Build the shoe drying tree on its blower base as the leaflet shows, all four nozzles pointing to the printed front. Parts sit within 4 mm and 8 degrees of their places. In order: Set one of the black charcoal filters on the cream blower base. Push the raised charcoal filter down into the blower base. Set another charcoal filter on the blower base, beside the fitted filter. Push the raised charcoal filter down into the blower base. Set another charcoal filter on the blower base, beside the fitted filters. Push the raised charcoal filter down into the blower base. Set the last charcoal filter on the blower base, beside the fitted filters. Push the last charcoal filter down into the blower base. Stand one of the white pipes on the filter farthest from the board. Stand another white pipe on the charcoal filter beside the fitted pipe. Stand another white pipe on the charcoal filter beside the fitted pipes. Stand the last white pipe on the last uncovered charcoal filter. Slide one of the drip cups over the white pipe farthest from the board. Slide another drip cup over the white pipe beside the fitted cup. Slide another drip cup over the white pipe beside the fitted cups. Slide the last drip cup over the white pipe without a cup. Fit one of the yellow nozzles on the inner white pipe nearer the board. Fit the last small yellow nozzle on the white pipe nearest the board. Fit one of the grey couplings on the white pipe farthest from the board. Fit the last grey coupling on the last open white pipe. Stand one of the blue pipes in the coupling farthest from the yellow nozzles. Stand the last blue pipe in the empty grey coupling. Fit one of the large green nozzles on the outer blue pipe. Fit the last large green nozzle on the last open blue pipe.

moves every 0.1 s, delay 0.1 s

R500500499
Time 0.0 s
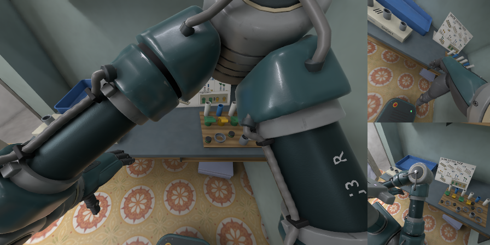C547 R452583277500600500514500599096t515488623i521606624m504606625r487607622l472604602e515504288 E508546

R500497499
R500491499e500491500
R500482499e500482500
R500475499e501476500
R500473498e502476500
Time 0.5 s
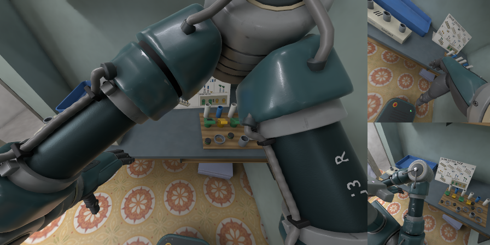C547 R452582277500600500514500599096t515488623i521606624m504606625r487607622l472604602e515504288 E508546

R500474499e502477500
R500477499e501478500
R500483499e499480501
R500490499e498486501
hold
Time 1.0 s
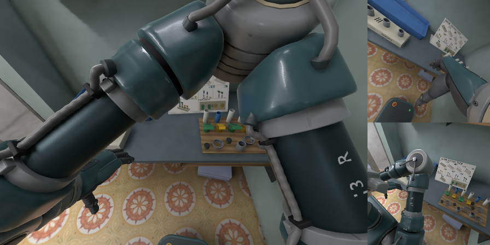C547 R452583277500600500514500599096t515488623i521606624m504606625r487607622l472604602e515504288 E508546

hold
hold
hold
hold
B503502505
B511506515
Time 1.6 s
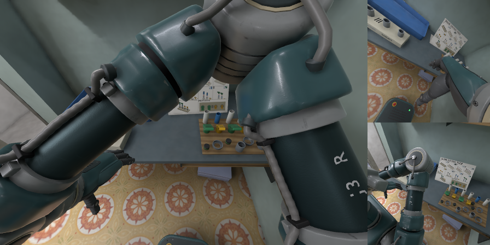C547 R452583277500600500514500599096t515488623i521606624m504606625r487607622l472604602e515504288 E508546

B521512530
B530518544
B538524556
B544528565
B549532573
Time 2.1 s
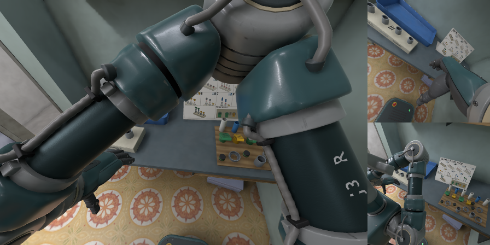C547 R451583278500600500514500599096t515488623i521606624m504606625r487607622l472604602e517504285 E508546

B552535579
B554536582
B554536582
B553535580
B550533576
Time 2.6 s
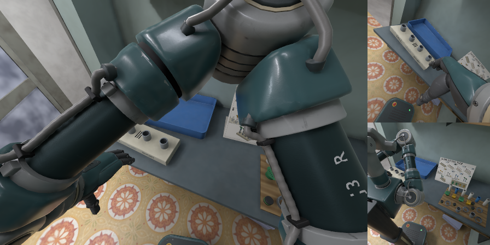C547 R452583277500600500514500599096t515488623i521606624m504606625r487607622l472604602e518504284 E508546

B545530569
B539525560
B532520548
B525514536
B516509522
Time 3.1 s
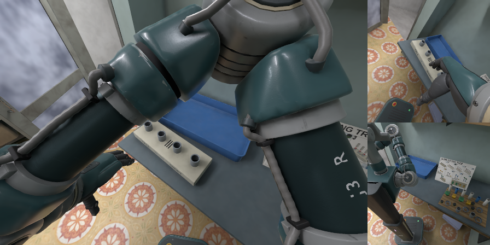C547 R452583277500600500514500599096t515488623i521606624m504606625r487607622l472604602e515504287 E508546

B506504510
hold
hold
hold
hold
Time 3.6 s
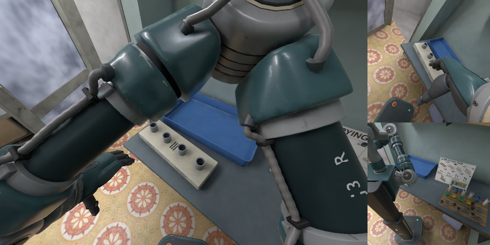C547 R452583277500600500514500599096t515488623i521606624m504606625r487607622l472604602e515504288 E508546

hold
hold
hold
hold
hold
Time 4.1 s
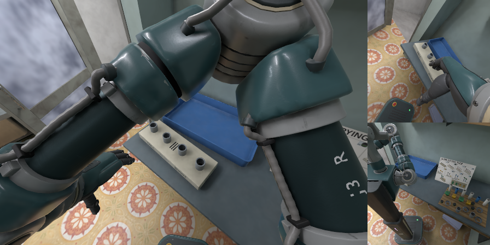C547 R452583277500600500514500599096t515488623i521606624m504606625r487607622l472604602e515504288 E508546

R499498499499499501500
R498496498497498501500
R497493496495496502500e511507509
R497489495493495504500e515511512
R497485495491494505500e520514515
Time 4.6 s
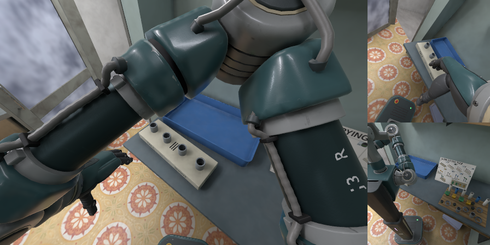C547 R451581276498600495510505599096t515488623i521606624m504606625r487607622l472604602e517505289 E508546

R497482496490492506500e523516516
R497479497489490507500e526520517
R499476500488489509500e531525519
R502473504488489511500e535530519
R506470509489489512500e538535518
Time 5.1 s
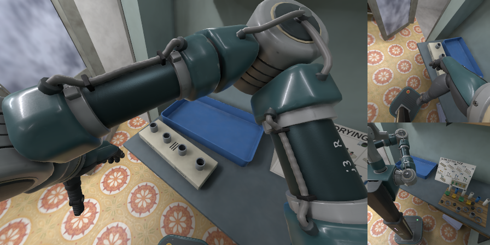C547 R449570275487595473491526596096t515488623i521606624m504606625r487607622l472604602e532517299 E508546

R510469514489488514500e541541516
R515469519490488515500e545546514
R522471526492489517500e547549509
R529474531494490518500e549554504
R537478536496491518500e550558498
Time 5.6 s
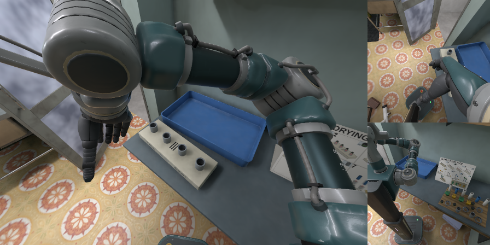C547 R458555286469584455464534587096t515488623i521606624m504606625r487607622l472604602e554540305 E508546

R544485540498493518500
R551493543501495517500e551559483
R559500544503497516500e548561476
R565508542506499514500e547560468
R570516539508501512500e547554460
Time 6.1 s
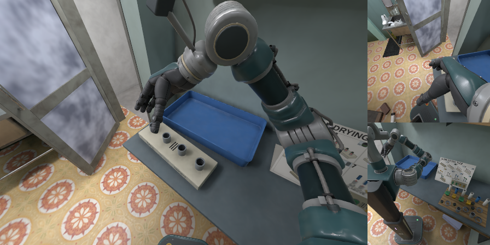C547 R481551305452574452449522584096t515488623i521606624m504606625r487607622l472604602e574563299 E508546

R573523533509503509500e544548454
R576529527510505505500e542541449
R577532520511505501500e539532446
R578533513512505498500e536526443
R577533506512505495500e533518441
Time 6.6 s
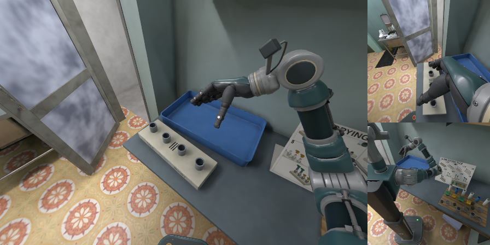C547 R519564320442575468453502588096t515488623i521606624m504606625r487607622l472604602e596586275 E508546

R574532500512504491500e530510442
R570529494511503488500e527502445
R565525490510502486500e524496448
R560520487510501485500
R555515485509499484500
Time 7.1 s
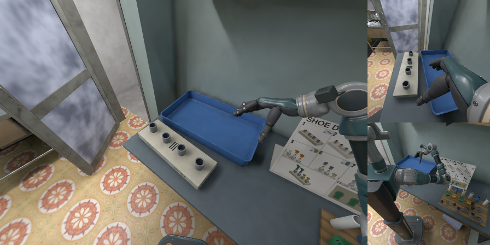C547 R555579319455588487458492590096t515488623i521606624m504606625r487607622l472604602e610591247 E508546

R549511485507498483500
R543508485506497483500e513481467
R537505486505496484500e512479470
R532501487504496485500e510479475
R526499489504496487500e507482481
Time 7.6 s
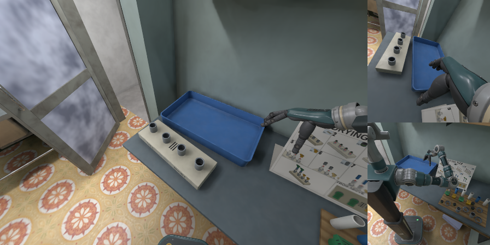C547 R581584312483599497450494587096t515488623i521606624m504606625r487607622l472604602e619581227 E508546

R521498491503496489500e506483483
R516498493502496490500e504487489
R512498495501496492500e503489492
R507498496501497494500e502492494
R503499497e501495495
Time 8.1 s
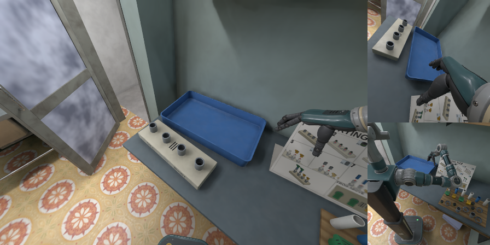C547 R590584310498600499444499583096t515488623i521606624m504606625r487607622l472604602e620575222 E508546

hold
R499499499
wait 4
R497499499
hold
R498498499
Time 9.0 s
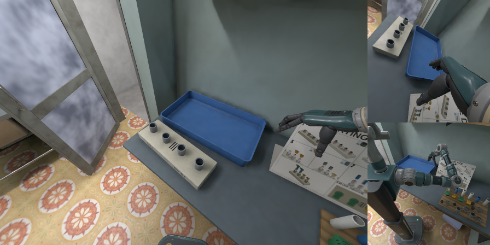C547 R590584309500600500444500583096t515488623i521606624m504606625r487607622l472604602e621573220 E508546

hold
R499499499
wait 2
Ri501500500r500494501l500499500
Ri502500500m501500500r500467498l502482507
Rm502500500r502438474l505451500
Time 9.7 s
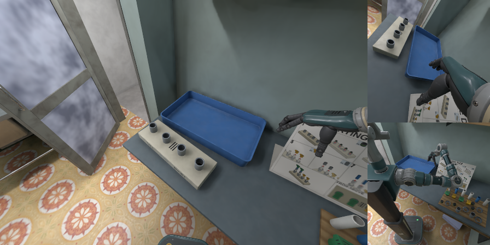C547 R590584309500600500444500583096t515488623i521606624m504606625r487605622l472604602e621573220 E508546

Ri502500500m502500500r502445453l507438474
Rr503470452l505457455
Rl503485459
Rr500499491l500500480
hold
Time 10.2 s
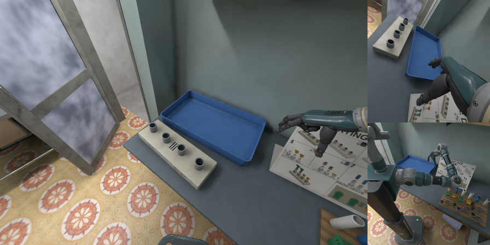C547 R590584309500600500444500583096t515488623i524605624m506606625r490539571l479539563e621573220 E508546

Rr500500498l500500498 E493500
E472501
Rr500500498 E439503
Rr500500498 E404505
E378506
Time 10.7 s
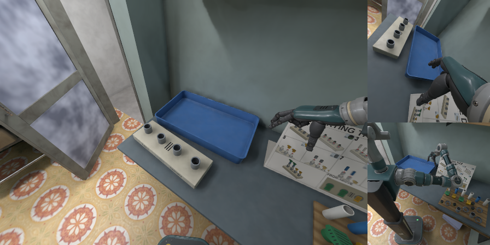C547 R579583320500600500433500575096t515488623i524605624m506606625r490539568l478539560e621573236 E500546

Rr500501499 E369506
Rr500501499 E379505
E406504
hold
hold
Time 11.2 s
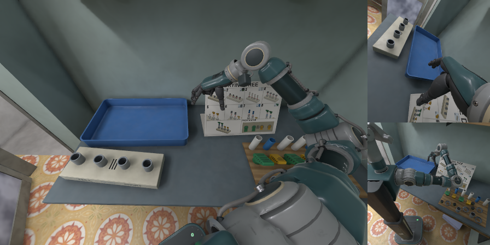C549 R517583349500600500404500528096t515488623i524605624m506606625r490540566l478539560e597572299 E469548

hold
hold
hold
hold
hold
R507510491501500500500t500504501i500493501m500496500
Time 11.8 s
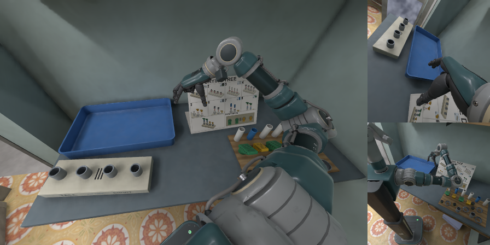C549 R505583350500600500402500519096t515488623i524605624m506606625r490540566l478539560e589572309 E463548

R516523484501501500500t500509501i500488501m500491500
R525534478502502499500t500511501i500486501m500488500
R529537475503504499500t500513500i500489500m500488500
R531540473503505498500t500512500i500489500m500488500
R532541472503505498500t500513500i500489500m500488500
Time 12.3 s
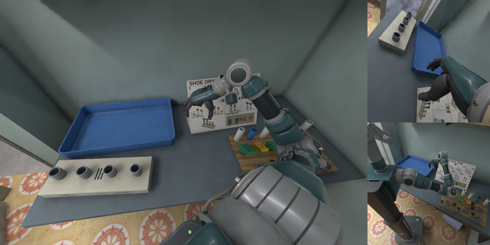C549 R515596341500600503403499522073t515502624i524588626m506592625r490540566l478539560e589591297 E463548

R531541472504505498500t500512500i500495500m500488500
R531541472504505498500t500505500i500495500m500495500
R531541472504504498500t500503500m500495500
R532540472504504498500t500502500m500498500
R533539472504503498500t501516498i499492499m500491498r500500498l501500498e488515429
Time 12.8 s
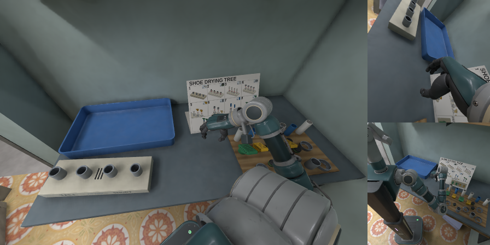C549 R533619327503599510405499531049t515514624i524578626m506579625r490540566l478539560e588613257 E463548

R534536471504503498500t500501500i500499500m500499500r501500500l501500500
R538529471504502498500t500498500
R543519470504502498500r500500501l500500501
R547505471504502498500
R547495473504502498500
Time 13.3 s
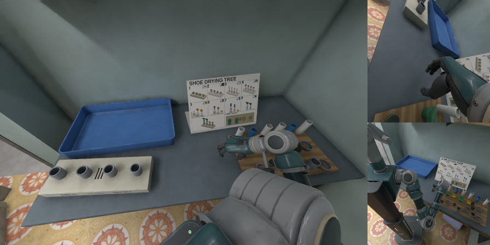C549 R554631313505598517406499534046t515516624i524577626m506577625r490540566l479539560e582612225 E463548

R545488476503501498500e499486471
R542488478502501498500e500487479
R535494482e500490484
R528504486
R516512492
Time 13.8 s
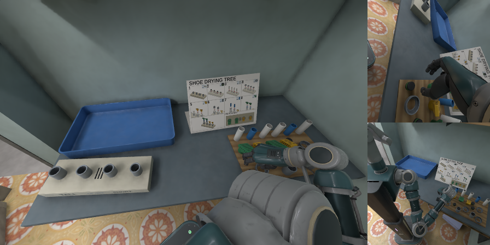C549 R574627304507598520407500536046t515516624i524577626m506577625r490540566l479539560e581606213 E463548

R506516497
R499512500
hold
hold
hold
R499500500
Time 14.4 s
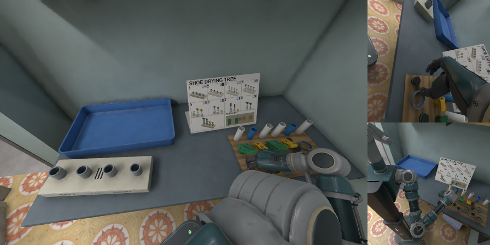C549 R576632303508598520407500536046t515516624i524577626m506577625r490540566l479539560e579607212 E463548

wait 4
R498500501
R498500502
hold
hold
hold
R498511502
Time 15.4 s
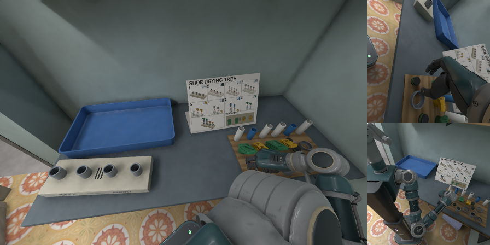C549 R575632303508598520407500536046t515516624i524577626m506577625r490540566l479539560e579607212 E463548

R497522503
R497530503
R498530502
R498526501
R498519500
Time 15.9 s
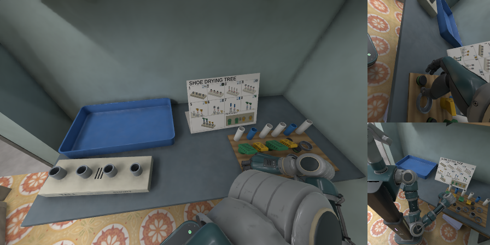C549 R575645304507598520407500536046t515516624i524577626m506577625r490540566l479539560e575611212 E463548

R498510499
hold
R499500500
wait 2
Rt500505500i500494500m500495500
hold
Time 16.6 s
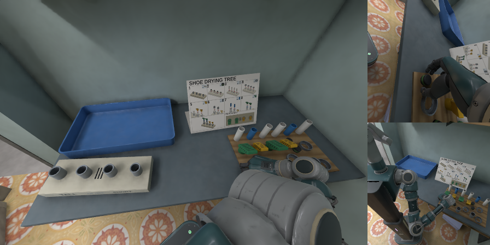C549 R575647304508598520407500536046t515516624i524577626m506577625r490540566l479539560e574611212 E463548

Rt500505500i500494500m500495500
Rt500504500i500494500m500495500
Rt500504500i500494500m500495500
Ri500494500m500495500
Rt500504500i500494500m500495500
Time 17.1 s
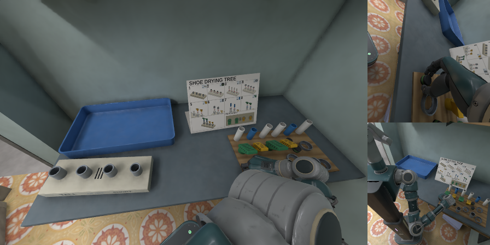C549 R575647304508598520407500536029t515523624i524567626m506569625r490540566l479539560e574611212 E463548

Rt500499500i500498500m500495500
Rm500495500
Rt500504499i499496499m500499499
Rt500511498i499494498m500498498r500500498l500500498
Rr500500497l501500497
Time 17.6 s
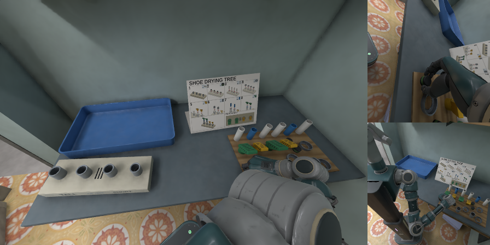C549 R575647304508598520407500536026t515523624i524563626m506565625r490540566l479539559e574611212 E463548

R499496500t501511498i499494498m500497499
R499490500t502511498m500496499r500500497l501501497
R498483501r500500497
R496479503t502512498r500500497l500500498
R490474506i499493499r500500497l500500498e508499509
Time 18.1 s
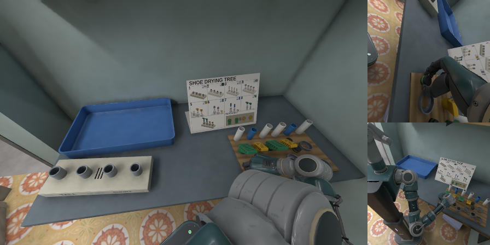C549 R575642305508598520407500536025t515524624i524563625m506565625r490540561l479540555e576610212 E463548

R483469510499499500500i499493498l500500498
R474466517499499501500t501512497i499492498r500501497l500501498
R466467523498498501500m500495498l500501498
R460470528498497502500
R457472530497496502500t501513497r500501499l500501499
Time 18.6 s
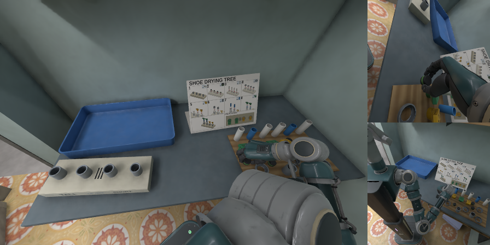C549 R561626313506598518406500533024t515524624i524563626m506565625r490541558l478541552e584610225 E463548

R455474530497496503500l500501499
R454475529496495504500r499501499
R452476527496494504500t502514496i498491497r499501499
R451477525496493504500t502515496m500494498
R450478522496493505500r500501499
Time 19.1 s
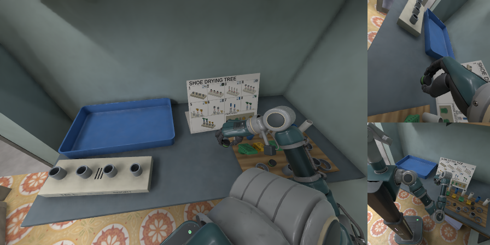C549 R541615325501599512403497526024t515525624i524563626m506565625r490542556l478542551e592609249 E463548

R449479518495493505500
R447479515495494505500
R445480512495494504500
R444482509496494504500
R443483505496494504500
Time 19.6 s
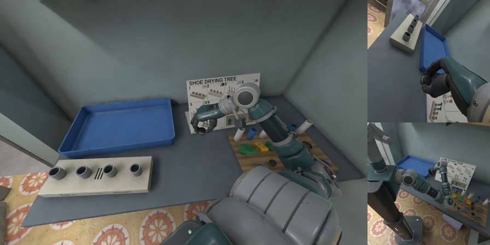C549 R512604333493600502401493514024t515525624i524563626m506565625r490543556l478542551e593597285 E463548

R443484502497494505500
R443485498497495504500e486472545
R445487496498497503500e480477542
R447489494499498503500e473489537
R449490493500498503500e463506532
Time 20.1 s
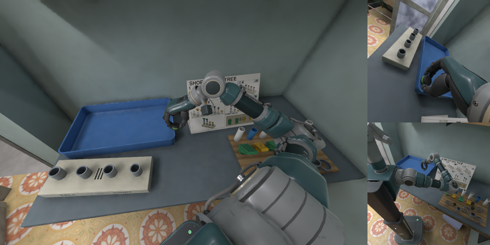C549 R488599333490599496401490509024t515525624i524563626m506564625r490543556l478542551e587585304 E463548

R446490490500498502500e450519530
R442489487e440522529
R440490485501500500500
R442491484502502499500
R443491483503503499500
